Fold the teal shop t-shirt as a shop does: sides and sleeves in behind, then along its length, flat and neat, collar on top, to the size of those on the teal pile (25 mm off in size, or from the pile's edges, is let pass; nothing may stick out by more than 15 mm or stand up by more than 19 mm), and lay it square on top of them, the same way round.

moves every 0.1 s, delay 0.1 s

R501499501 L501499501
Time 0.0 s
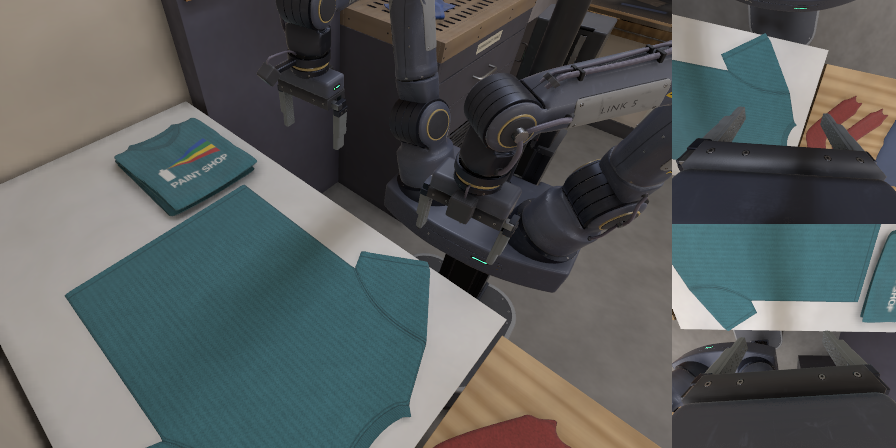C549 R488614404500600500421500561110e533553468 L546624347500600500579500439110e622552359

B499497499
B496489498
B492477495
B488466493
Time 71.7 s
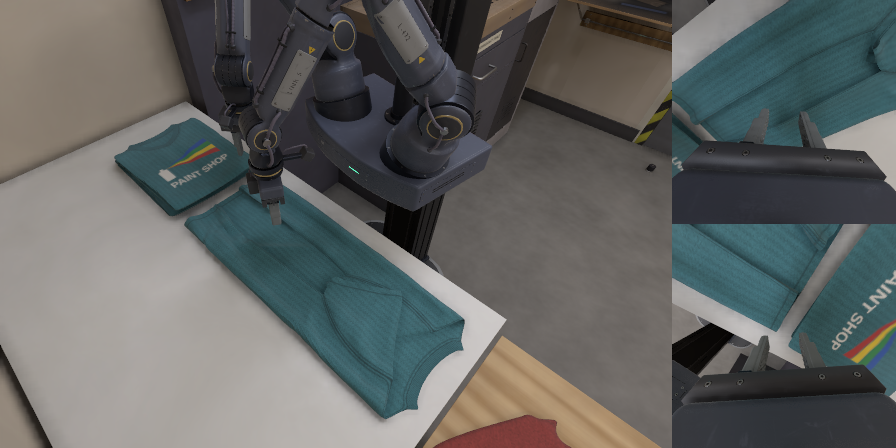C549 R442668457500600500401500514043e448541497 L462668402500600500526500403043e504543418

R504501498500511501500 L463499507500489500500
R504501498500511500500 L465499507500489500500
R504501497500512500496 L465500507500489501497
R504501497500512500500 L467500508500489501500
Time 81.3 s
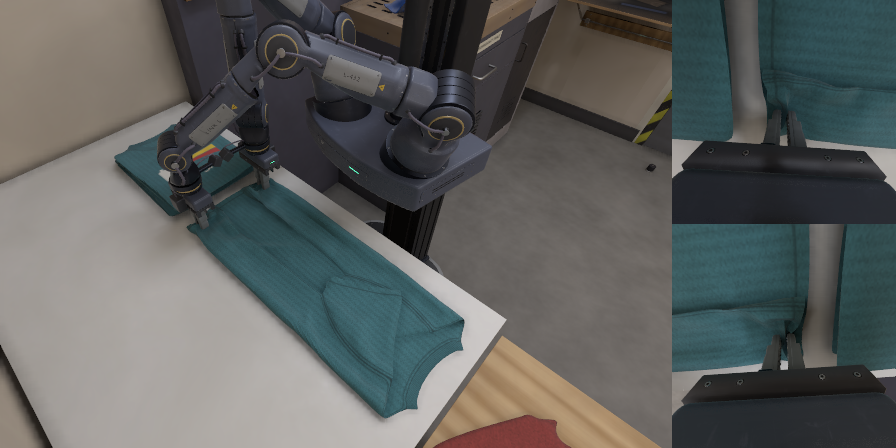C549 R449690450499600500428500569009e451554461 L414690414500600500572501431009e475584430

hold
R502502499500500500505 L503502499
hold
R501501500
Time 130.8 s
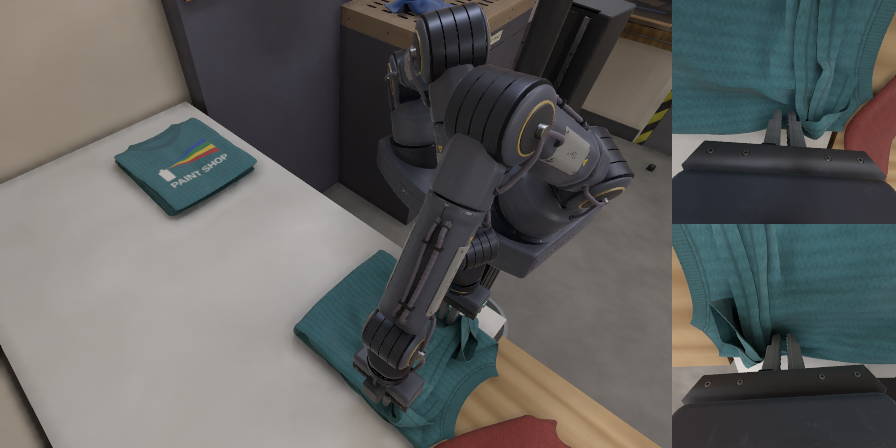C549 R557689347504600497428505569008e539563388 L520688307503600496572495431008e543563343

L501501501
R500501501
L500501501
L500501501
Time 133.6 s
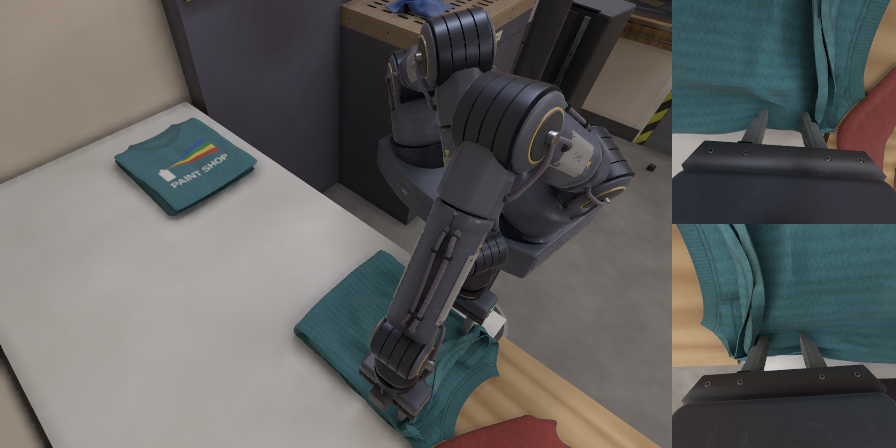C549 R559689345504600496428506569045e541564387 L523689304503600497573496431046e544563340

R504501498 L505501498
R503501499500500500508 L504501498499501499507
R504501498 L505501497
R504501498500500500508 L504501498500500499508
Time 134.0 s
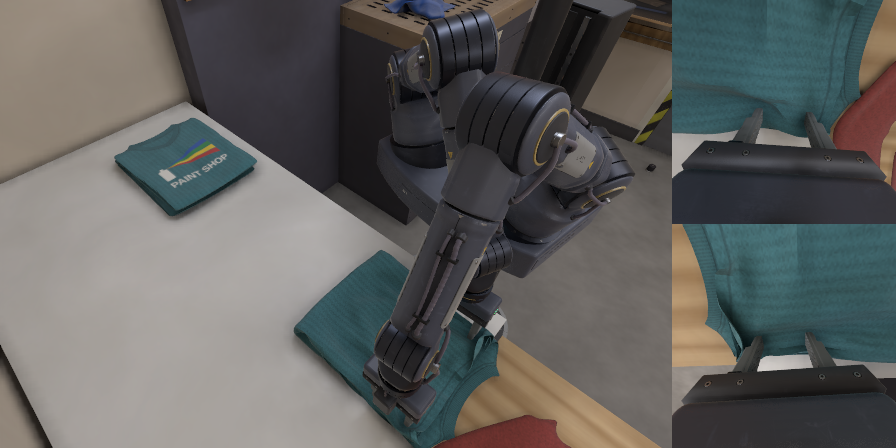C549 R561689343504600497428505569061e542565386 L524689303503600497572495431060e545563339

R504501498 L505501497
R503501499500500500508 L504501498500500500508
R504501498 L504501498
R504501499500500499507 L504501498499500500508
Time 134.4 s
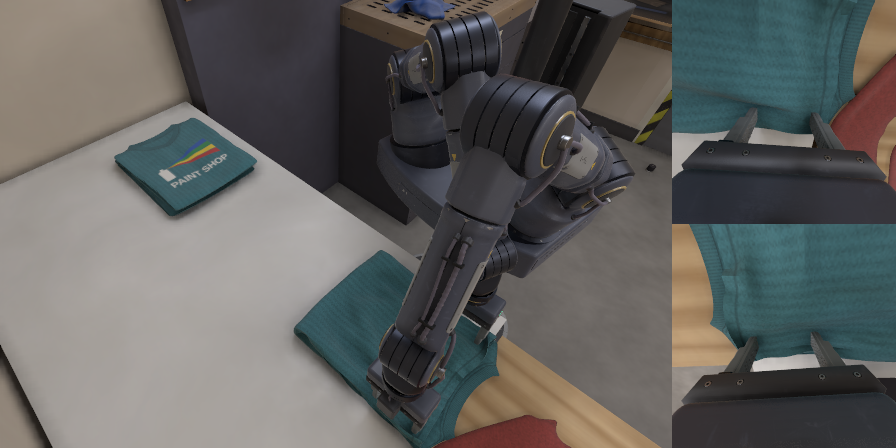C549 R562689342504600497428505569076e543566386 L526689302503600497573496431076e546563338

R504501498 L505501498499500499500
R503501499500500500508 L504501498500500499507
R504501498 L505501497
R504502498499500500508 L504501498499500499508
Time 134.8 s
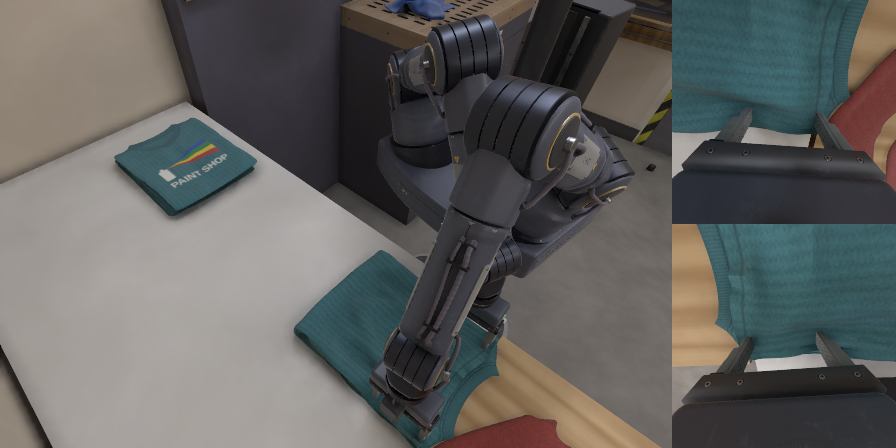C549 R564688341504600497427505569091e543566385 L527688301503600497573496431091e547563337

R504502498 L504501498
R503502499500500499507 L504501499499501499508
R504501498 L505501498
R503502499 L504501499
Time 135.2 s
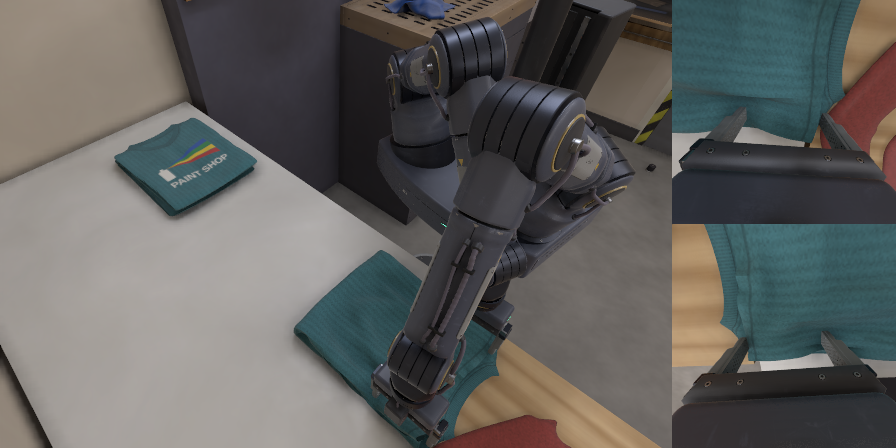C549 R565689339504600497427504569106e545567385 L528688299503600497572496431107e548563336

L503501499
hold
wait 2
R501497501 L502497500499499499500
R501493501498499499497 L502493500499499499497
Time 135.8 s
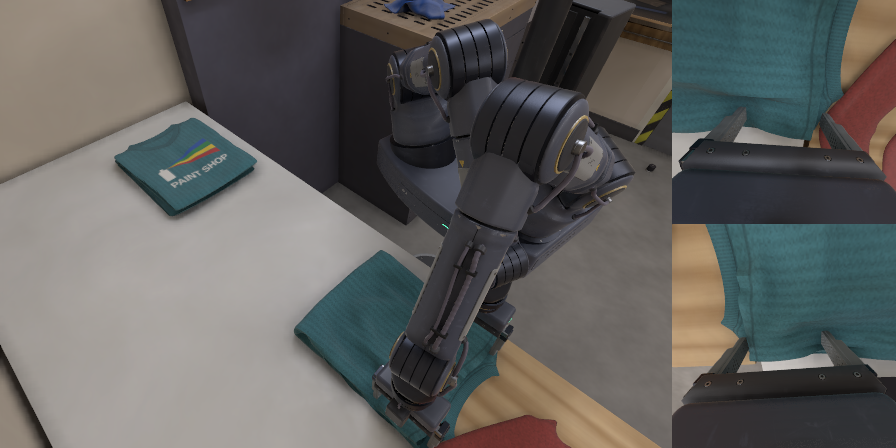C549 R565689339504600498427504569106e545568385 L529688299503600497572496431107e548562335

R501489501498499499496 L501489501
R500486501498499499500 L500487502498499498496
R499486502498499499500 L499486502498498498500
R499486502498499499500 L499485502498498498496
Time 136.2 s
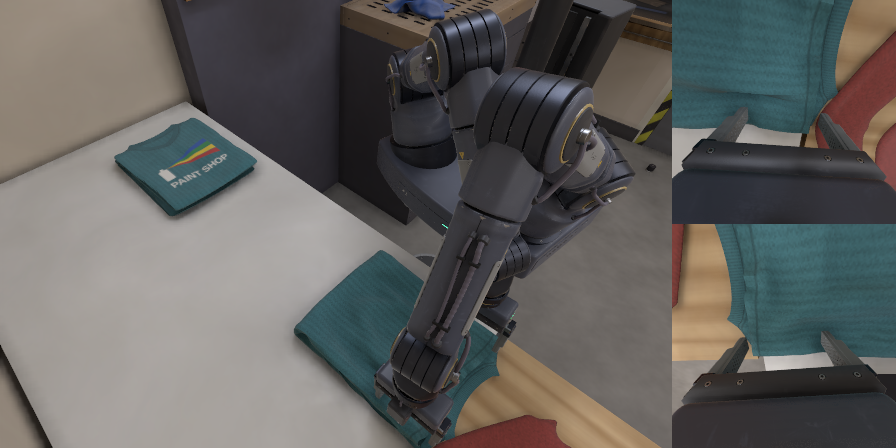C549 R566685339505600496427506568105e544564387 L529685299504600496573494432103e549560338

R499486503498498498497 L499486502498498498500
R498486503498498498493 L499486503498498498496
R496487504498498497500 L498487504498498497500
R494488506498497497493 L496487505497497497493
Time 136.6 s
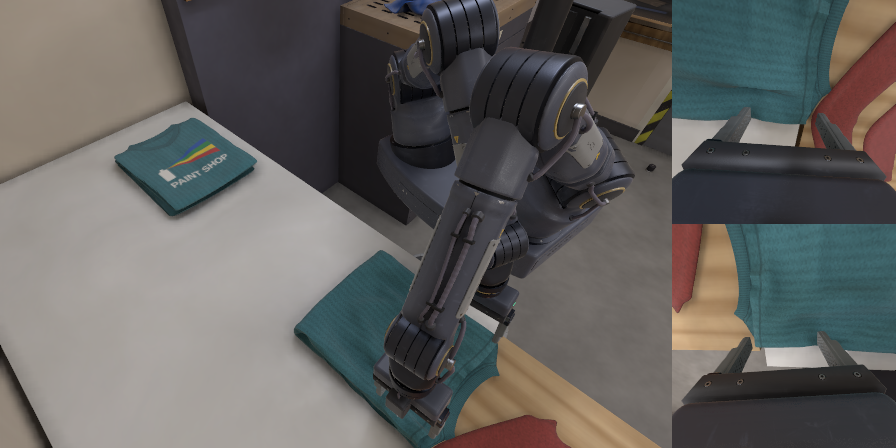C549 R565679340507599492425510566095e541560390 L528679299507600493575490434095e548557343

R490489508497497496500 L494488507497497496500
R487489510497496495493 L493489509497496495492
R483489512497496495500 L492490510496496494500
R481490513496496494491 L490489512496496494492
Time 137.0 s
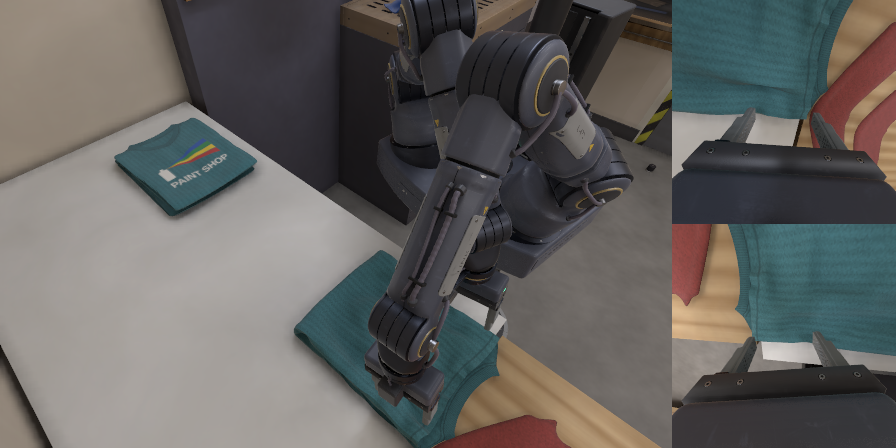C549 R561674342513598489423517562081e532556394 L526674302513599490577483439080e545556350

R479491515496495494500 L489490513496495494500
R477492515496495494492 L489491513496495493492
R476493515496495493500 L488493514496495493500
R477494516496495493492 L488494514495495494492
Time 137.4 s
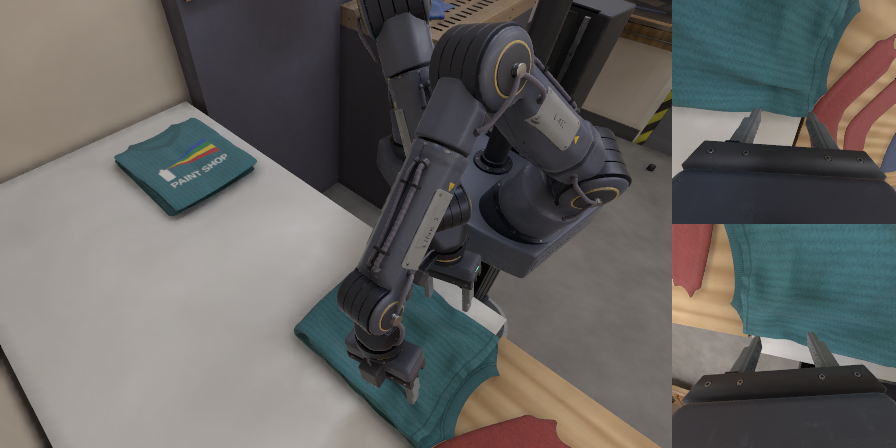C549 R552670348523596484421528555064e517553402 L522670307523596485579473445064e540558361

R477495516496495494500 L488495514495495494500
R479496515496495494494 L489495513496496494494
R481497513496496495500 L491496511496496495500
R484498511497497496500 L492497510497497496500
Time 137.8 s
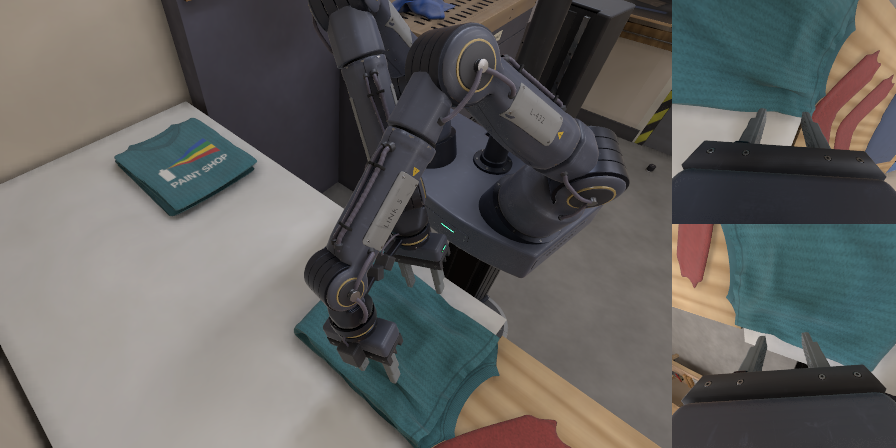C549 R542668354533592481420538547050e500555412 L516668312533592481580462453050e535563370

R491498507498498497500 L496498506498498497500
R497499503
L502500500
hold
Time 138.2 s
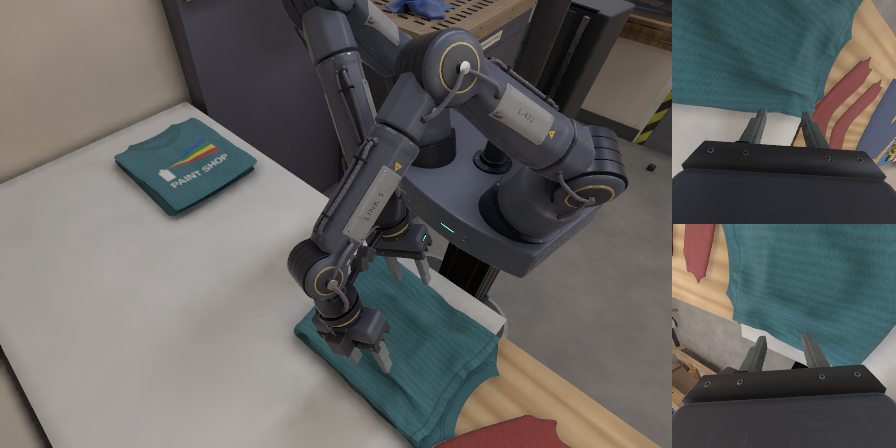C549 R537667358538590478421544543050e492557418 L514667315538590479579457457050e533565373

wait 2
R501500500
L501500499
hold
R501500500
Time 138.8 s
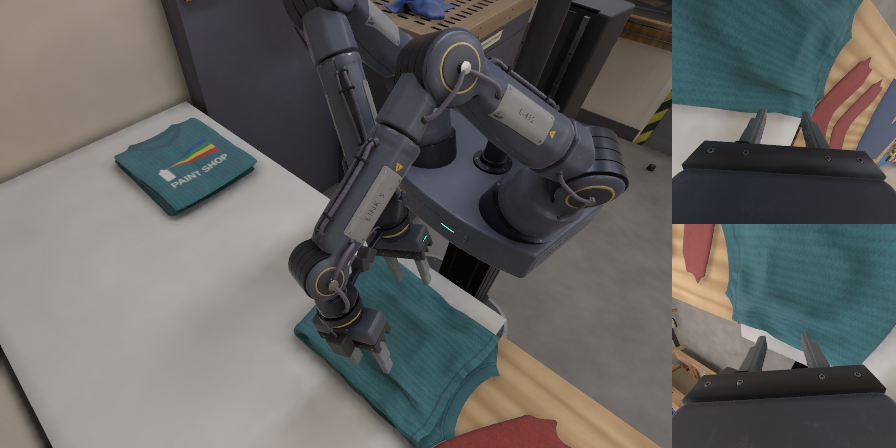C549 R538668357538590479421543543050e492557418 L514667315538590479579457457050e533565373

hold
hold
B500496495
B501487482
B503475464
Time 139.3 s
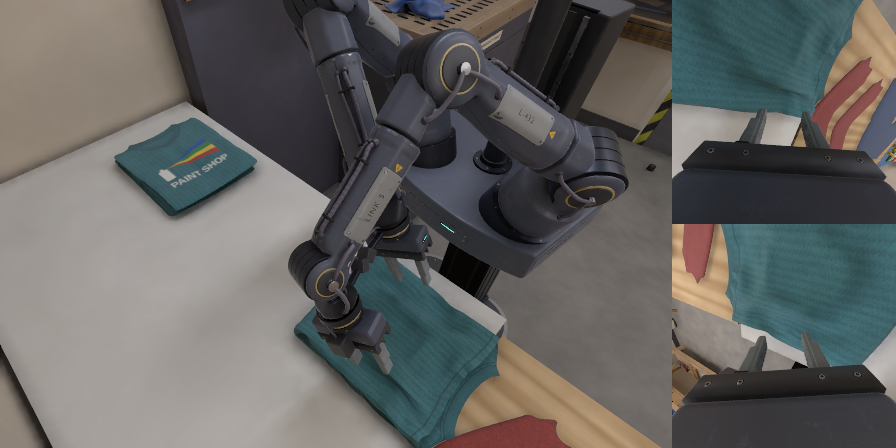C549 R537668358538590479421543544050e492557419 L514668315538590479579457457050e532565374

B503464448
R498499503 B503458440
B503457439
B503464448
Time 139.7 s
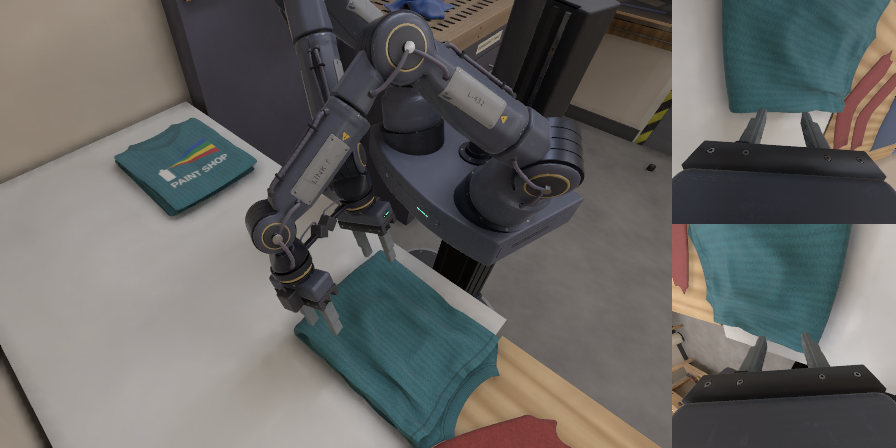C549 R519668376534590474428543554050e483557443 L490668337534590474572457446050e517565392

B502473460
B501487480
hold
hold
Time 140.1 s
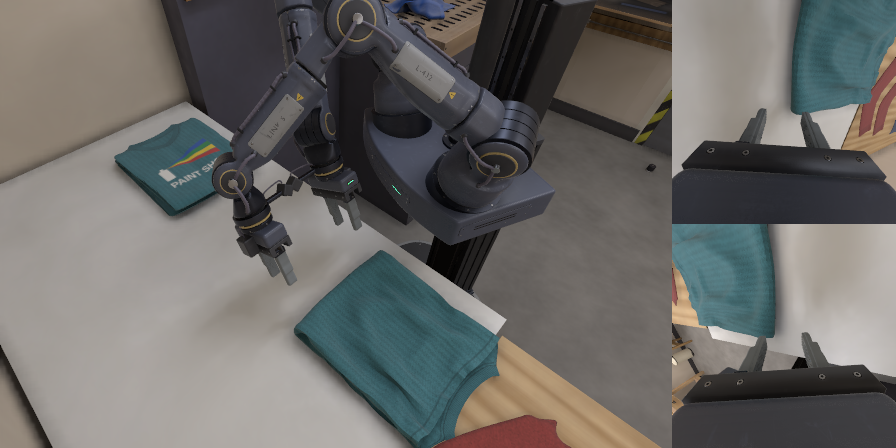C549 R506668394531590469435544562050e478557464 L472667359531590470565456438050e506565410

hold
hold
hold
hold
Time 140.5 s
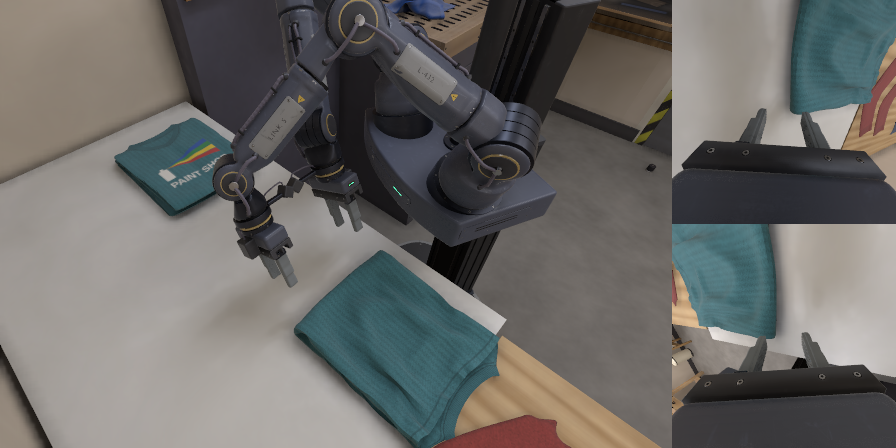C549 R506668393531590470435543562050e478557463 L473668358531590470566457438050e506565409

hold
R503504498498500497500 L503503498498500497500
R506508496495500495500 L505507496495500495500
R507511495493500493500 L507511495493500493500
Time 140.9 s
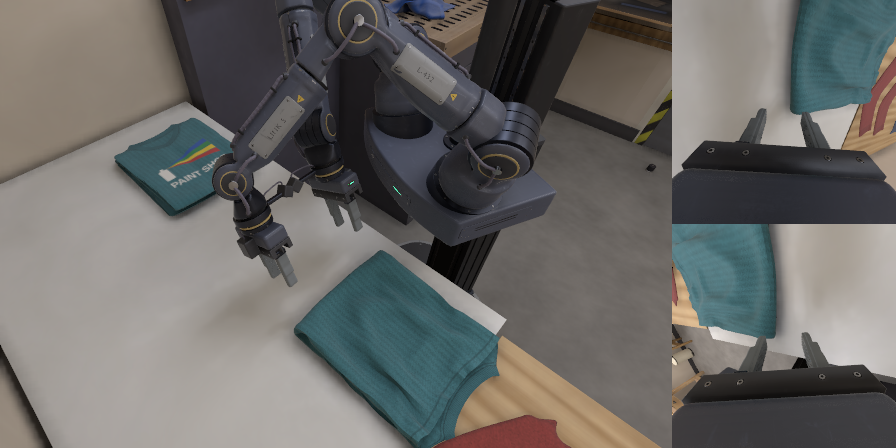C549 R507668393532589469435545562050e477559464 L473668357532589469565455438050e505566410

R508511494493500492497 L508512495492500492497
R509512493492500491500 L508513494492500491500
R509513493492500491500 L508512494492500491500
R509513492492500492500 L509512494493500492500
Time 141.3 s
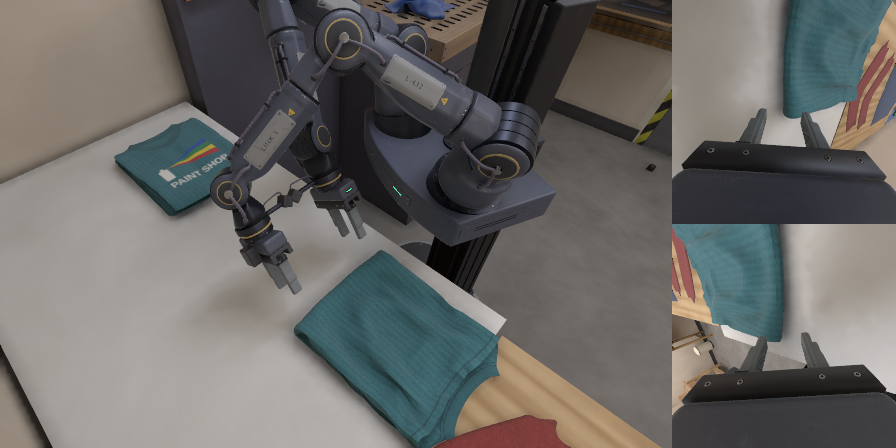C549 R510673390542581460441558556047e467571467 L476673355542581460559442444047e501576414

R509512493493500493500 L509512494493500493500
R509511493494500494500 L508512493494500494500
R508510494495500495500 L507511494495500495500
R507509494496500496500 L507509494496500496500
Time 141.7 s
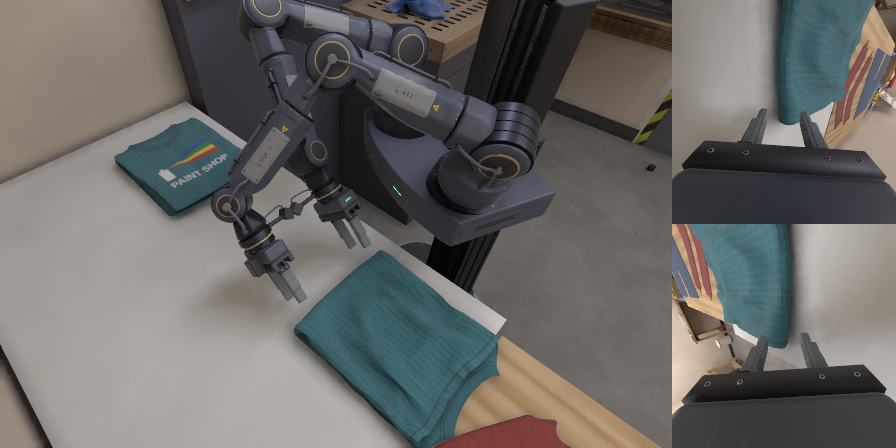C549 R513679387550572452448570549047e460586470 L479679352551571452552430451047e498586416

R507508495497500497500 L507508495497500497500
R507507495498500497500 L506507495498500497500
R505506496498500498500 L505506496498500498500
R505506497 L505505496
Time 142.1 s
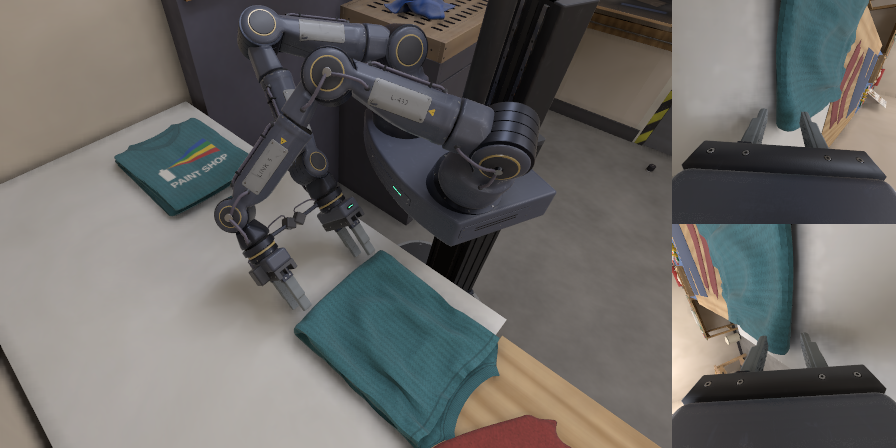C549 R516682385554566448452575546047e458596471 L481682350555566449548425454047e496592416

R505504497499500499500 L505503497499500499500
R504503497 L505503497
R503502498 L503502498
L502501499
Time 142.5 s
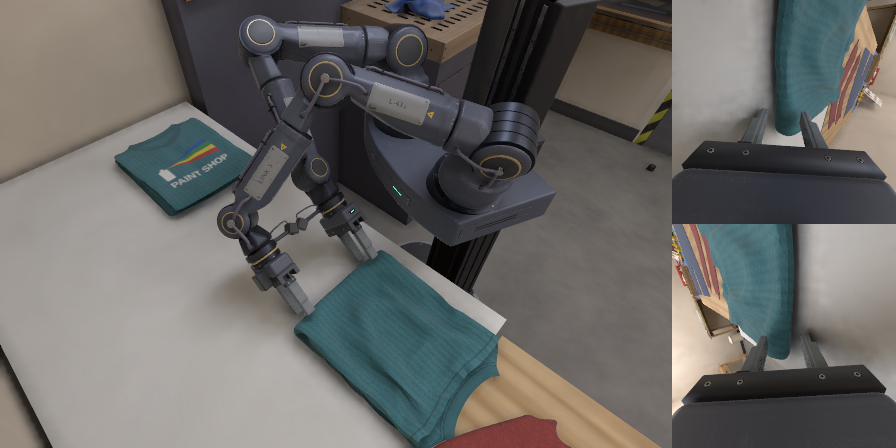C549 R517684383555565447453576545047e457600470 L483685348556564447547423456047e496594416

hold
hold
R502500500500500499496 L501499500500500500496
R502500499499500499492 L502499500499500500492
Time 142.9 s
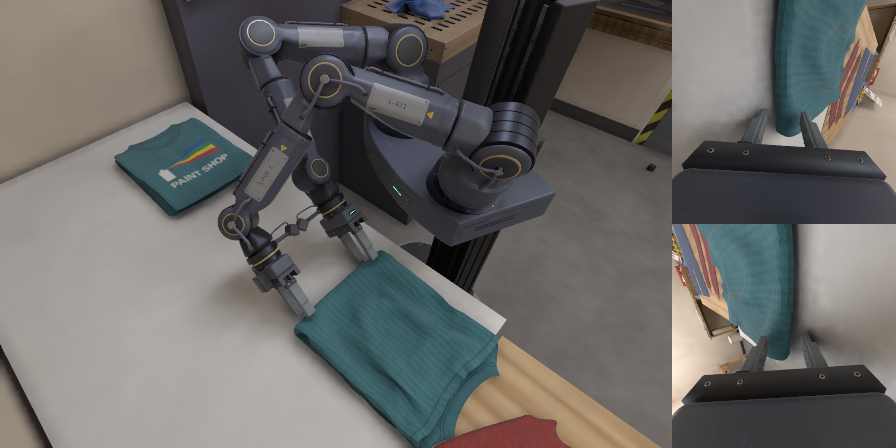C549 R517685383555565447453576545047e457600470 L483685348556564447547423456047e496594416

R503501499
R503502499500500500488 L502500499500501500488
R502502499 L502501499
R501501499500500500496 L502501499500500500493
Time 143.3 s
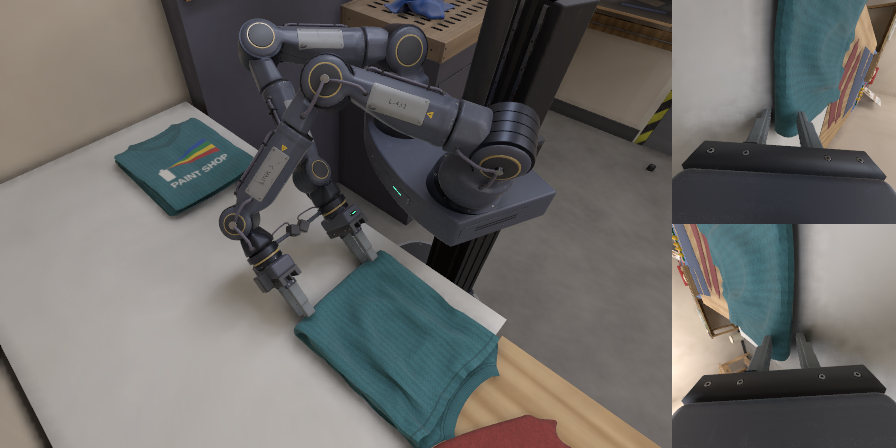C549 R518685383556564447454577544034e457601470 L484685348555564447546423456035e496594416

R501501499 L502501499
R502501499500500500496 L502501499500500500496
R503501499 L502502499
R502501499500500500496 L502502499500500500496
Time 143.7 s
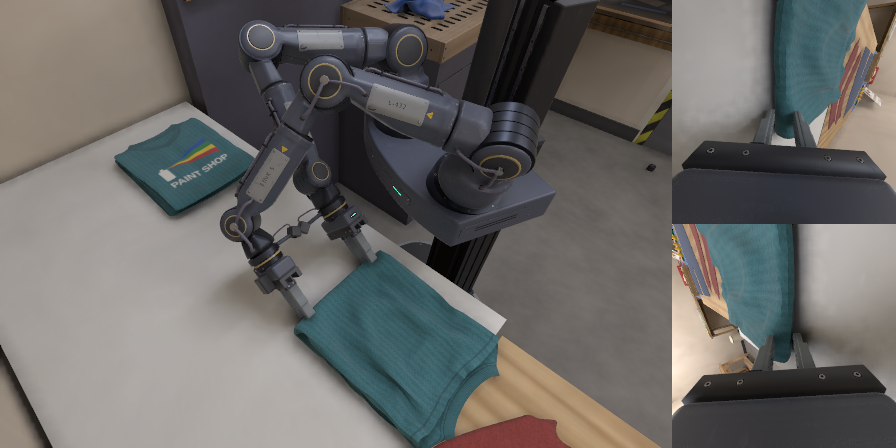C549 R518686382556564447454577544026e457602469 L484686347556564447546423456026e496595416

R502502499 L502501499
R502502499500500500496 L502501499500500501496
R502501499
R502501499 L502501500
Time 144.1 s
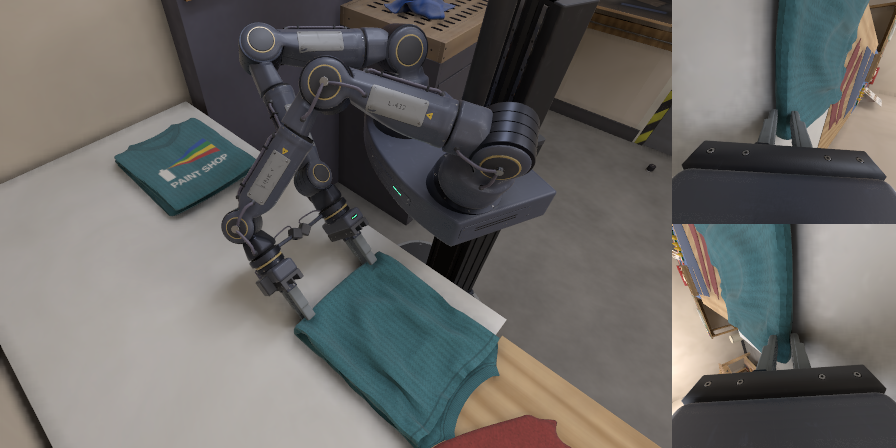C549 R519687382556564447454577544018e457602468 L485687347555564447547423456018e495595416

R502501499 L502501499
R502501499 L502501499
hold
L501500500
hold
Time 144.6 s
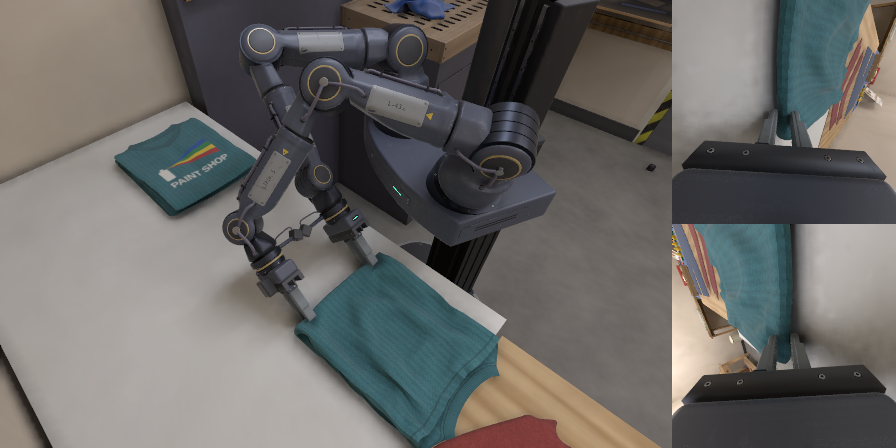C549 R519687381556564447454577544018e457603467 L485687346555564447547423456018e495595416

hold
hold
R501500500500500500495 L501500500500500500495
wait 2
L501499500
R501500500 L501499500500500500497
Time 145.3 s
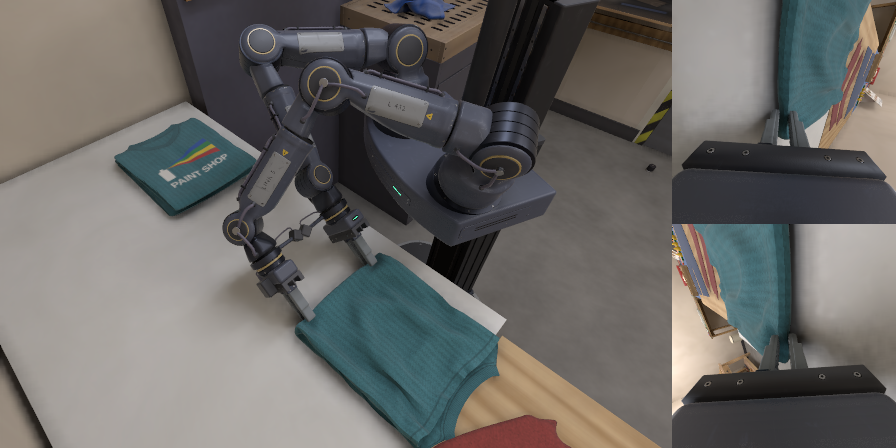C549 R519687381556564447454577544013e457603467 L485688346555564447547423456014e495596416

hold
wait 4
L501499500500500500503
hold
hold
